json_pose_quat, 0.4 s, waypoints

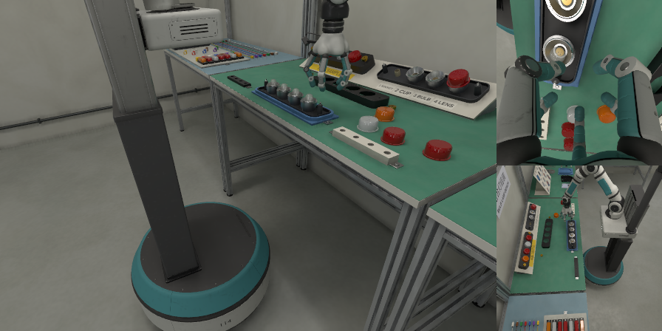R 480 -160 903, 0 0 -100, 80 -60 0, 73, tips 0 -44 147, 42 -14 146, 26 36 146, -26 36 146, -42 -14 146. Base. Camera -92 -882 1167, 31 79 -53, 92 -40 -6
{"arm": {"position": [0.480, -0.160, 0.903], "rotation": [0.002, -0.894, -0.447, -0.002], "gripper": 0.073, "thumb": [0.000, -0.044, 0.147], "index": [0.042, -0.014, 0.146], "middle": [0.026, 0.036, 0.146], "ring": [-0.026, 0.036, 0.146], "little": [-0.042, -0.014, 0.146]}, "base": [0.000, 0.000, 0.000]}

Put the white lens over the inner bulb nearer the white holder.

{"arm": {"position": [0.514, -0.301, 0.885], "rotation": [-0.001, -0.782, -0.624, 0.001]}}
